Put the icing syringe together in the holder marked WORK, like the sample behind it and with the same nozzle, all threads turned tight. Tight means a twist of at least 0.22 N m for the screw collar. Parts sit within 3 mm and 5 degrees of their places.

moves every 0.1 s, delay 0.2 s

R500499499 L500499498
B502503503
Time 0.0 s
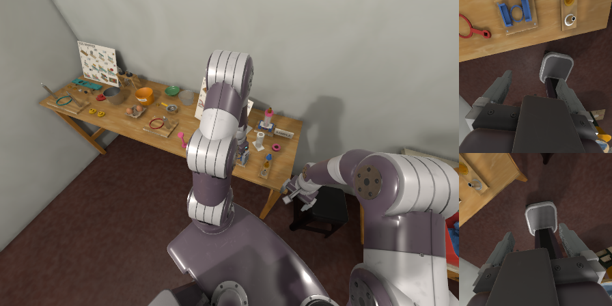C556 R564678311500600500571500429094e559562276 L505674363500600500571500429094e498554333

B507510509
B514519518
R499500502 L499501503 B520529527
B526538535
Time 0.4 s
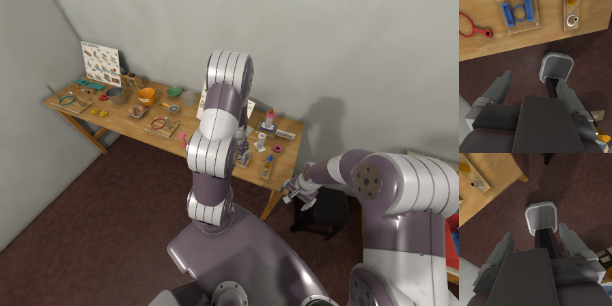C556 R564678312500600501571501429094e559562277 L504674363500600501571501429094e498554335

B531546542
B534551547
B536554550
B537556552
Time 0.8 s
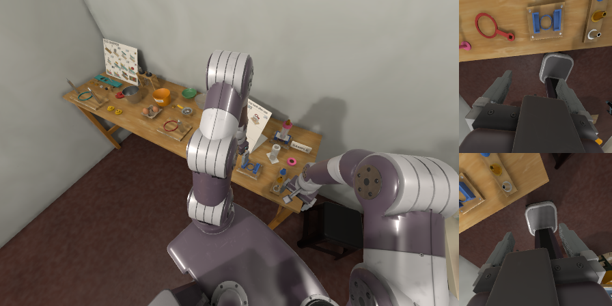C556 R564678311500600500571500429094e560562272 L504674363500600500571500429094e499555331

B537555552
B535553549
B533549545
B529543539
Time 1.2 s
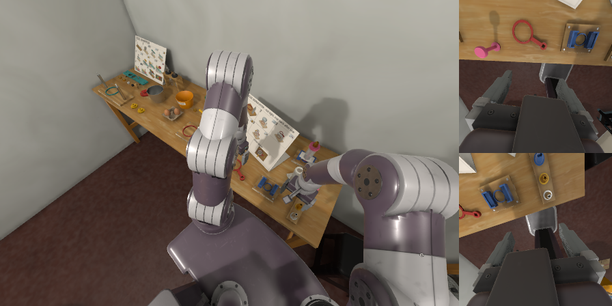C556 R564678311500600500571500429094e560562271 L505675362500600500571500429094e500554330

B524534533
B518526525
B511517516
B505507507
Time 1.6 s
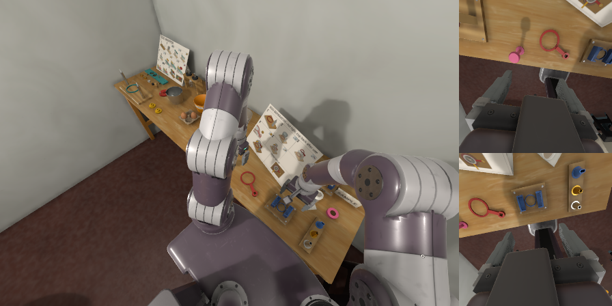C556 R564678310500600500571500429094e560561271 L505675361500600500571500429094e499554330

hold
hold
hold
hold
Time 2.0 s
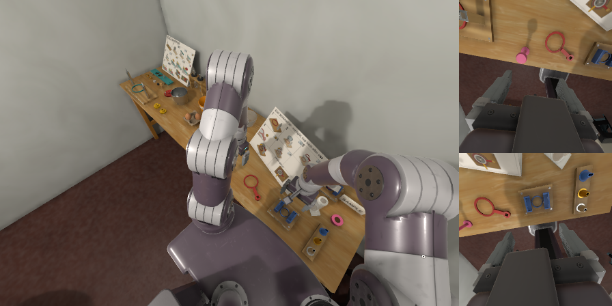C556 R564678310500600500571500429094e560561275 L505674362500600500571500429094e498554333

hold
hold
hold
hold
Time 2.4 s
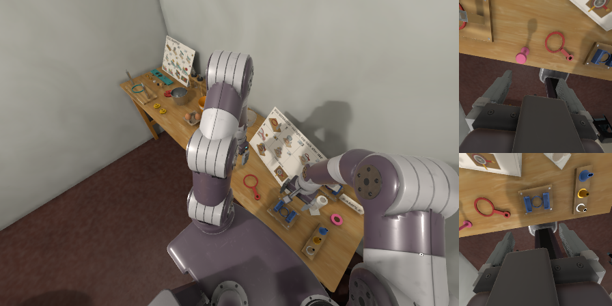C556 R564678311500600500571500429094e559562275 L505675362500600500571500429094e498554333

hold
hold
R504499495 L498504501500500500478
R511499489 L495509503
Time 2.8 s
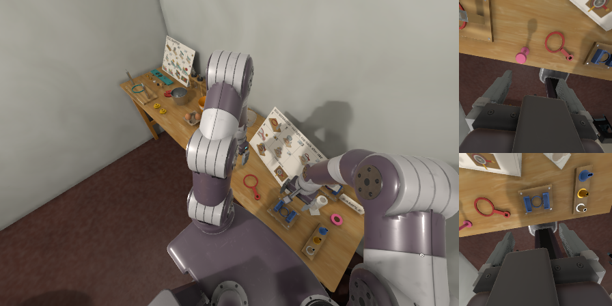C556 R564678311500600500571500429094e559561276 L505674363500600500571500429094e498554334

R521499478 L491518506
R530499469 L487527509
R537498464 L485534511
R540498462 L484536511
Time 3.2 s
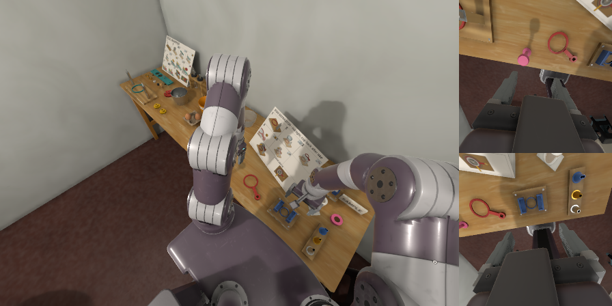C556 R570678305500600500571500429094e563560273 L502680365500600500571500429072e497558337

R541498459 L486535510
R542498458 L490530508
R542499458 L494523503501501500500
R541499459 L497516500
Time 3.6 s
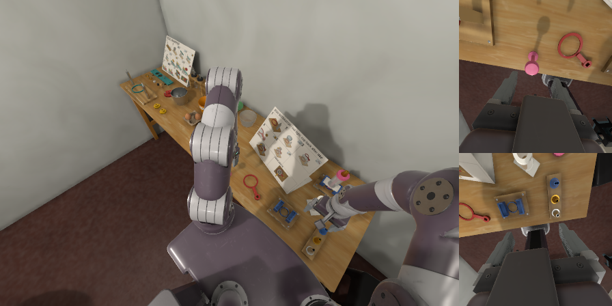C556 R587677289499600501571501429094e573557265 L496695370500600499571499429072e494570348

R539499461 L499508499
R536499464 L500503499
R530499470 L500501499
R523499477
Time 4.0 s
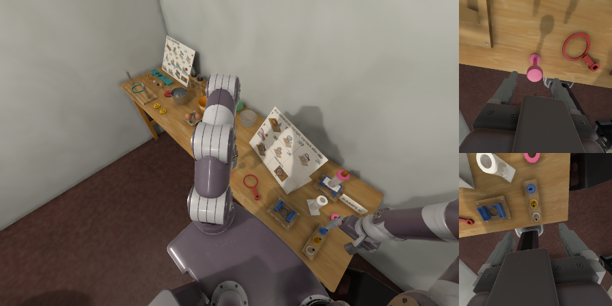C556 R603677273499600501571501429094e584556256 L495702371500600500570500429072e493577353

R516499484
R510499490
R505499495
hold
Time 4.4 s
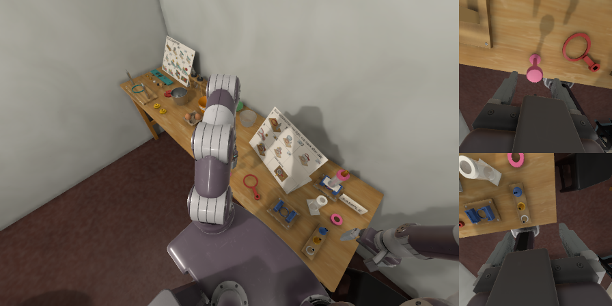C556 R612677265500600501571501429094e590556249 L495702371500600500570500429072e493578353

hold
hold
hold
hold
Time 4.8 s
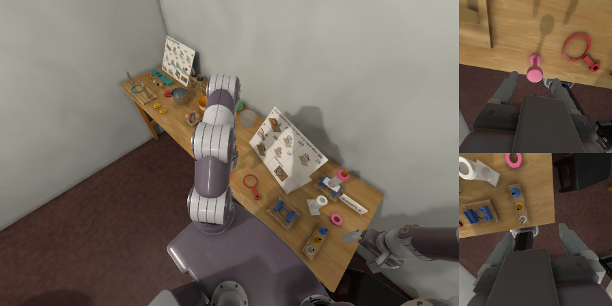C556 R613677264500600500571500429094e591556249 L495702371500600500570500429072e493578353

R499499498 L499499498
L499498498
hold
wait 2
R500499499 L500506499
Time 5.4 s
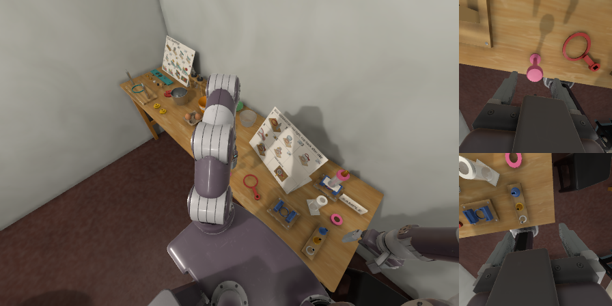C556 R613677264500600500571500429094e591556249 L495702371500600500570500429072e493577353

L500513500
L499519500
L499521500
L500518499
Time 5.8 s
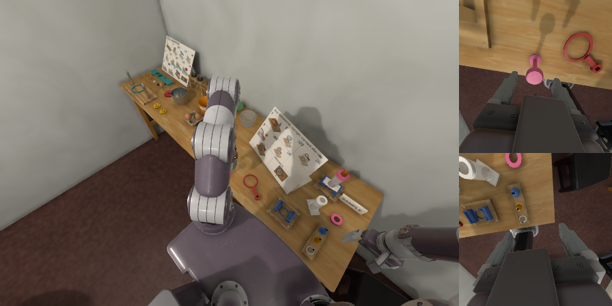C556 R613677264500600500571500429094e591556249 L495705371500600500570500429072e493580354

L500511499
hold
hold
hold
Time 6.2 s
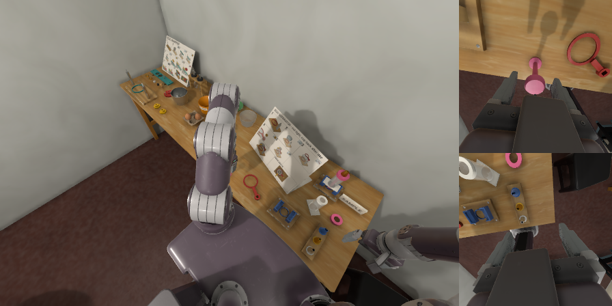C556 R613677264500600500571500429094e591556248 L495712371500600500570500429072e494587357

L500499499500500500460
L500500499500500500460
L500499499500500500460
L499499499500500500462
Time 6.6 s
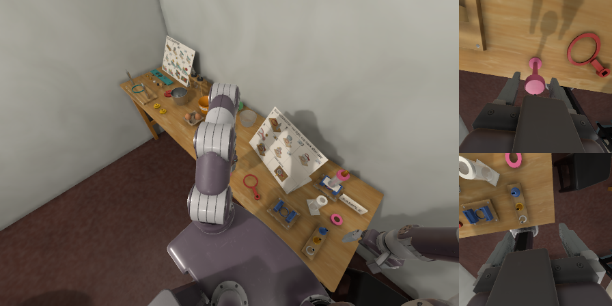C556 R613677264500600500571500429094e591556248 L495712371500600500570500429046e494587357

hold
hold
L500499499
hold
hold
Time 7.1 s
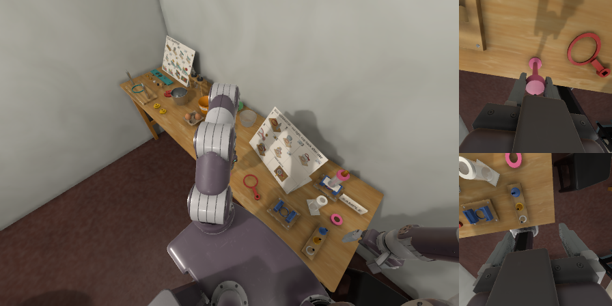C556 R613677264500600500571500429094e591556248 L494712371500600500570500429038e493587357

L500492499
L501484498
L506471494
L513461489
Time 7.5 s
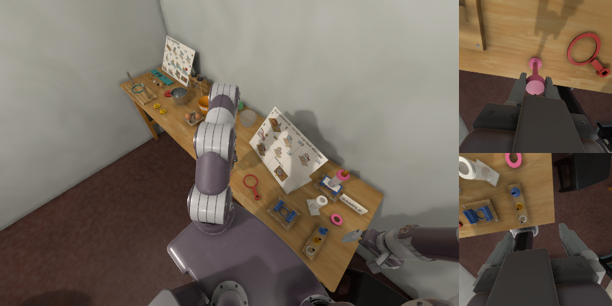C556 R613677264500600500571500429094e591556248 L495712371500600500570500429038e494586357

L522458482
L530462475
L537468470
L540473467
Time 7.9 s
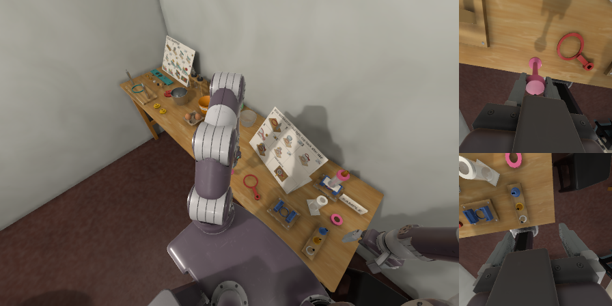C556 R613677264500600500571500429094e591556248 L500697367500600501570500429038e497573349

L541479466
L541483465
L538487468
L533490472
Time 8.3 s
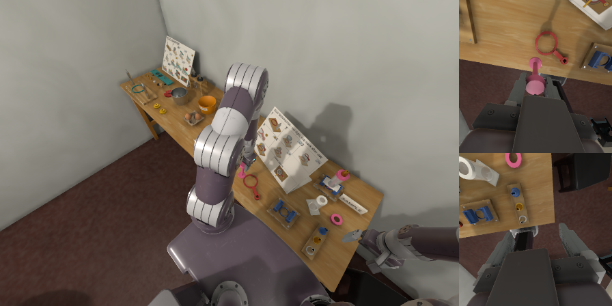C556 R613677264500600500571500429094e591556249 L516686355500600501570501429038e508562337

L526493478
L521495482
L524495480
L530494476
